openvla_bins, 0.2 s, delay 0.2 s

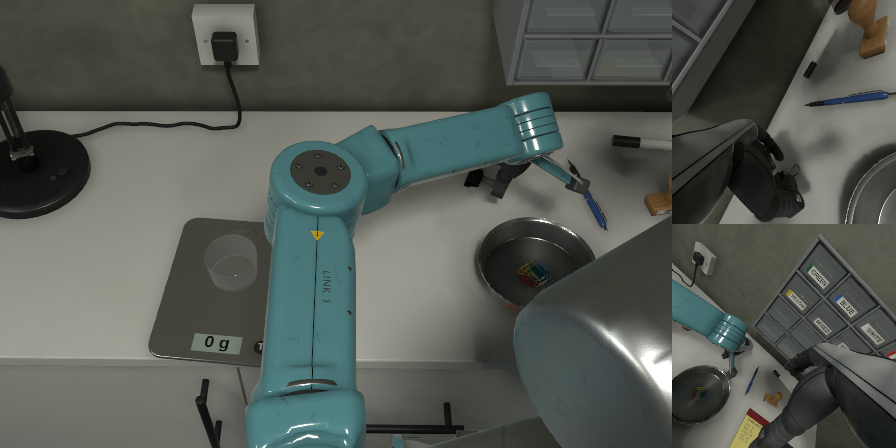R 354 -90 735, 2 63 78, 2 -78 63, 96, tips 15 -12 123, 21 106 124, 4 106 125. L 234 -65 1063, -17 58 80, -35 72 -59, 14, tips 18 -27 106, 17 -68 107, 6 -43 75. Camera 820, -1 -63 -78

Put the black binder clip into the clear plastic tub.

128 128 128 128 128 128 255 128 128 128 128 128 128 128 128 128 127 129 134 128 128 128 38 128 128 128 128 128 128 128 128 128
